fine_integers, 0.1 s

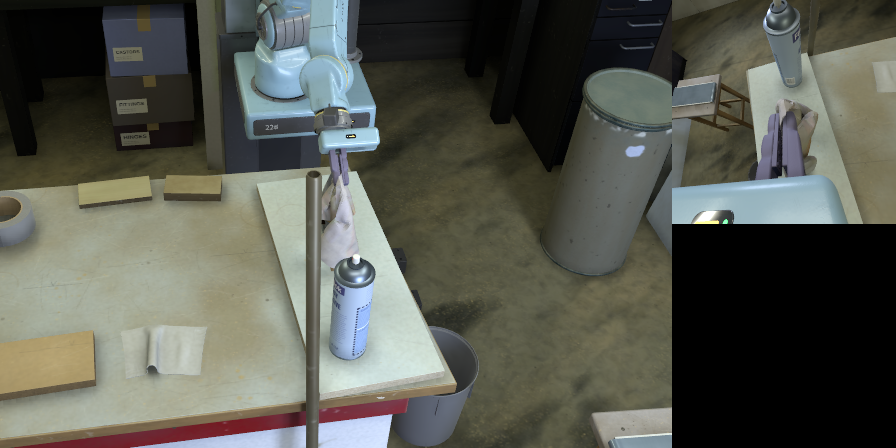R 716 -1 1105, 83 0 -56, 0 -100 0, 2. Base. Camera 1818 -280 2034, -72 18 -67, 19 98 6
71599,-109,110547,27688,-12,14742,222,0,0,0

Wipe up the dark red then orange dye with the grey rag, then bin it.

71595,-110,110552,27690,-1,14746,0,-7,1032,-1
